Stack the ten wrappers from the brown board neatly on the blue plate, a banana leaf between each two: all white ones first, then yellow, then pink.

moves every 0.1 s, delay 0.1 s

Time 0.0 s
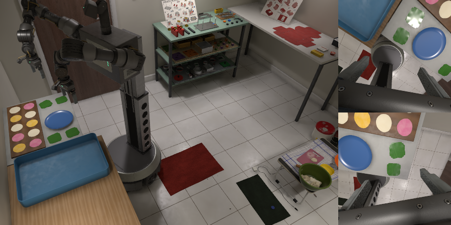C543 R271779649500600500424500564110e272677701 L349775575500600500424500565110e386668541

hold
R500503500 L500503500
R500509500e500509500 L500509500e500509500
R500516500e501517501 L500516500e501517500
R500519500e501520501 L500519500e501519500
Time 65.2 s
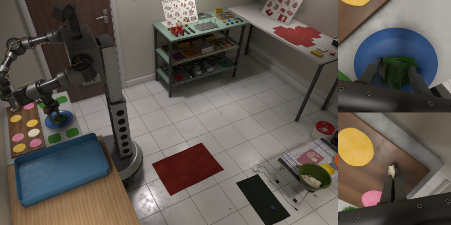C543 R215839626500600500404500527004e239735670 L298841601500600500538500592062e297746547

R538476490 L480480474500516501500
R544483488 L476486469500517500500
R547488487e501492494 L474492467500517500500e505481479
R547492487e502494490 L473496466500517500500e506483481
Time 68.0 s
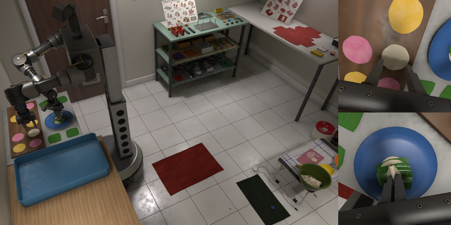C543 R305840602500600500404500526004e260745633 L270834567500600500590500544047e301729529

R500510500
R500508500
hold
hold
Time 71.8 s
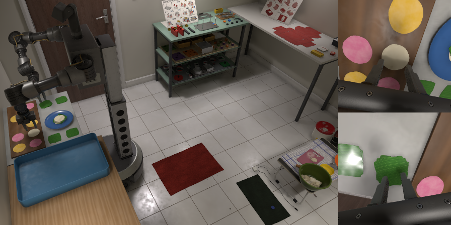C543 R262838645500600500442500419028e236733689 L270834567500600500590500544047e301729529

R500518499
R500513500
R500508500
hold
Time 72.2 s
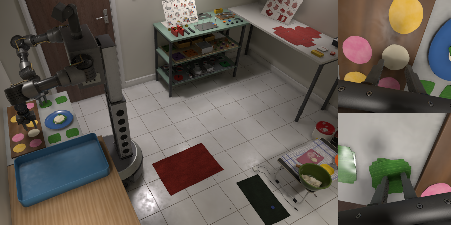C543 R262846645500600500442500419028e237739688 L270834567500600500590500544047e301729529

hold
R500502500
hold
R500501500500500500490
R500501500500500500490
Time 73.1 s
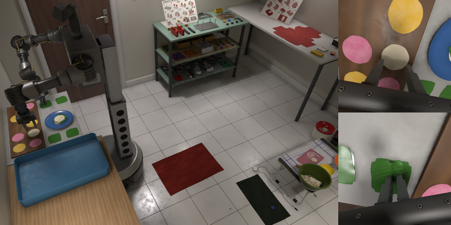C543 R262847645500600500442500419009e237740688 L270834567500600500590500544047e301729529

hold
hold
hold
R502490499
R505479497
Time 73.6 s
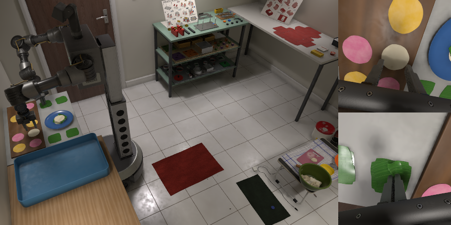C543 R262846646500600500442500419003e237740689 L270834567500600500590500544047e301729529

R513469489497498502500e497478490
R523467482494495505500
R532471475492494506500
R539479470492494505500
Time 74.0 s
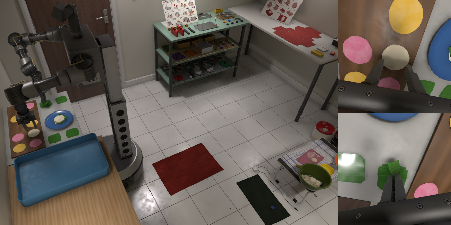C543 R269834640495600494446492416003e236733684 L270834568500600500590500544047e301729529

R542487468492494504500
R544493467492494504500
R545496466492494504500e526507433
R545499466491494504500
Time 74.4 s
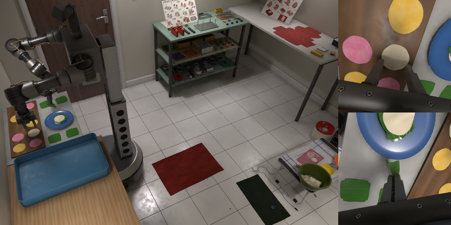C543 R287829626490598481454479414003e241734664 L270834567500600500590500544047e301729529

R542501468491494504500
R538503472491494504500
R530503477491494504500
R520502484492495504500
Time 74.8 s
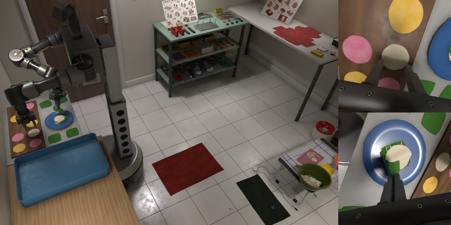C543 R304829613487594467464465414003e255738638 L270834567500600500590500544047e301729529

R511501491495497502500
hold
hold
hold
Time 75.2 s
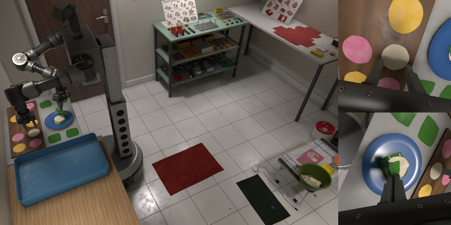C543 R308830609486591461468459415003e262741630 L270834567500600500590500544047e301729529

hold
hold
R497510490 L500505500
R493520480 L500510500
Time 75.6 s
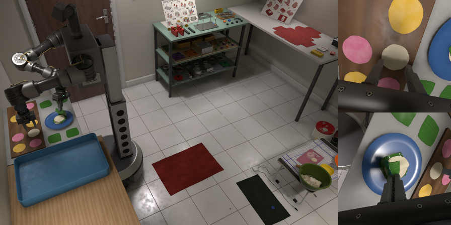C543 R308830609486591461468459415003e261741631 L270834567500600500590500544047e301729529

R490521477e489518521 L499513501
R491517479e493511514 L499513501
R495514487507499497500e497503506 L500513500
R499513495514499495500 L501512500
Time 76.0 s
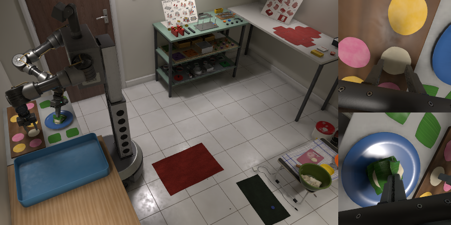C543 R304838600486592463468460414003e258748638 L270840568500600500590499544047e301733530

R501510499517500494500 L501509500
R501510501518500493500 L500507500
R500508501518500493500 L500505500
R500507501517500494500 L500505501
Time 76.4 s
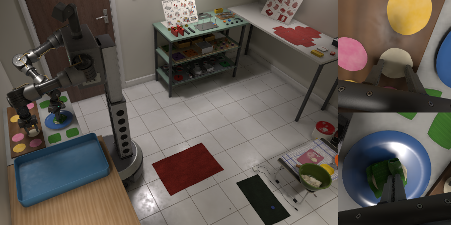C543 R304843600497599490465490407003e260746635 L270844567500600500590499544047e301736531

R501504501511500496500
hold
R500501501 L500502500500500500500
hold
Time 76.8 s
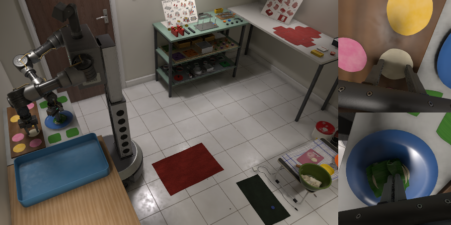C543 R304844600500600500465500406003e262746632 L270844568500600500590500544047e301737531

R500501501500500500525 L500502500500500500490
R500502500 L501502500500500500490
L501502499500500500490
L500502499500500500490
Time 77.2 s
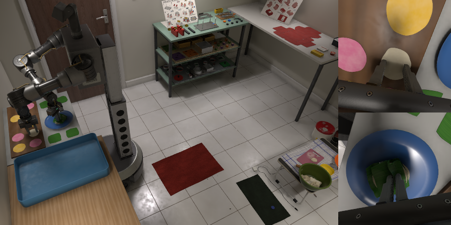C543 R304844600500600500465500406014e262746632 L270844568500600500590500544038e301737531

L500502499500500500490
L500502499500500500490
L500502499500500500490
L500502499500500500490
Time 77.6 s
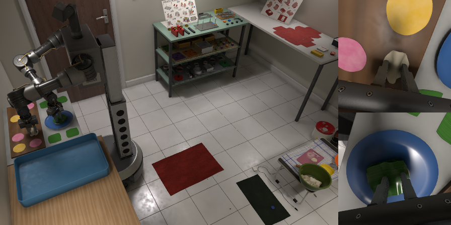C543 R304844600500600500465501406028e262746632 L270844568500600500590500544028e301737531

L500502499500500500490
L500502499500500500491
L500502499500500500491
L500502499500500500491
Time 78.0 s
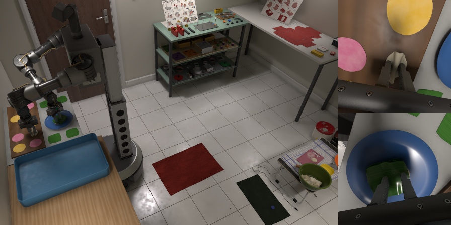C543 R304844600500600500465501406028e262746632 L270844567500600500590500544015e301737531

L500502500500500500495
L500502500500500500495
hold
hold
R498492505 L501492501
